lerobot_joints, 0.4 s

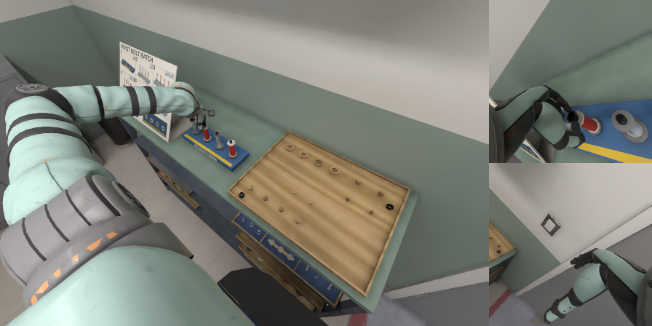R joints 104 99 -51 105 140 -118 75, 405 -351 508, 0 0 -100, 100 0 0, 81, tips 13 -10 103, 18 89 104, 3 90 105. L joints 10 93 -26 99 68 -58 87, 428 569 94, -1 -1 -100, -76 -65 1, 13, tips 14 -21 91, 14 -57 92, 5 -37 62. Torso joints 278. Base. Head 40 47. Camera 98 52 580, 45 44 -77, 64 -76 -6
{"right_j1.pos": 103.6, "right_j2.pos": 98.9, "right_j3.pos": -50.7, "right_j4.pos": 105.2, "right_j5.pos": 140.0, "right_j6.pos": -117.7, "right_j7.pos": 75.0, "right_grip.pos": 100, "right_thumb_x.pos": 12.6, "right_thumb_y.pos": -10.4, "right_thumb_z.pos": 103.3, "right_index_x.pos": 17.8, "right_index_y.pos": 89.0, "right_index_z.pos": 104.3, "right_middle_x.pos": 3.4, "right_middle_y.pos": 89.6, "right_middle_z.pos": 105.3, "left_j1.pos": 9.7, "left_j2.pos": 93.1, "left_j3.pos": -26.1, "left_j4.pos": 99.1, "left_j5.pos": 68.0, "left_j6.pos": -58.2, "left_j7.pos": 87.0, "left_grip.pos": 16, "left_thumb_x.pos": 14.3, "left_thumb_y.pos": -21.3, "left_thumb_z.pos": 90.6, "left_index_x.pos": 14.2, "left_index_y.pos": -56.8, "left_index_z.pos": 91.8, "left_middle_x.pos": 5.5, "left_middle_y.pos": -36.9, "left_middle_z.pos": 62.1, "t1.pos": 277.7, "forward.pos": 0.0, "left.pos": 0.0, "turn_left.pos": 0.0, "pan.pos": 40.2, "tilt.pos": 46.9}

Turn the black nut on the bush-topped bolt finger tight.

{"right_j1.pos": 103.6, "right_j2.pos": 98.9, "right_j3.pos": -50.6, "right_j4.pos": 105.2, "right_j5.pos": 140.0, "right_j6.pos": -117.7, "right_j7.pos": 75.0, "right_grip.pos": 100, "right_thumb_x.pos": 12.6, "right_thumb_y.pos": -10.3, "right_thumb_z.pos": 103.3, "right_index_x.pos": 17.8, "right_index_y.pos": 89.0, "right_index_z.pos": 104.3, "right_middle_x.pos": 3.4, "right_middle_y.pos": 89.6, "right_middle_z.pos": 105.3, "left_j1.pos": 22.8, "left_j2.pos": 83.4, "left_j3.pos": -30.2, "left_j4.pos": 96.9, "left_j5.pos": 75.5, "left_j6.pos": -98.7, "left_j7.pos": 130.7, "left_grip.pos": 16, "left_thumb_x.pos": 14.2, "left_thumb_y.pos": -21.4, "left_thumb_z.pos": 90.6, "left_index_x.pos": 14.7, "left_index_y.pos": -56.1, "left_index_z.pos": 91.8, "left_middle_x.pos": 5.5, "left_middle_y.pos": -36.7, "left_middle_z.pos": 61.5, "t1.pos": 277.7, "forward.pos": 0.0, "left.pos": -0.2, "turn_left.pos": 0.0, "pan.pos": 40.2, "tilt.pos": 46.9}
